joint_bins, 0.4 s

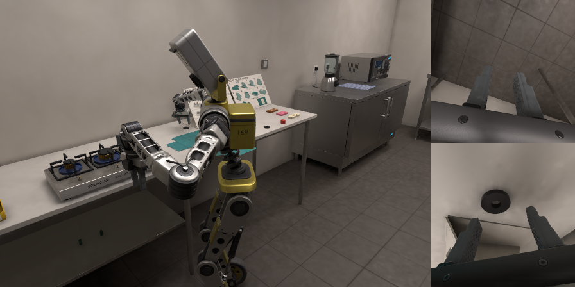R joints 77 85 -99 46 -99 65 -106, 268 -793 47, -11 -39 -92, 96 -28 0, 62. L joints 55 72 -42 128 91 -108 102, 331 300 163, 0 0 -100, -77 63 0, 30. Torso joints 437. Base. Camera 48 1255 702, 0 -93 -37, -100 1 -3

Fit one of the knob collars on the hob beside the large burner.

113 121 122 118 142 118 139 143 128 128 128 128 128 128 128 69 128 128 128 128
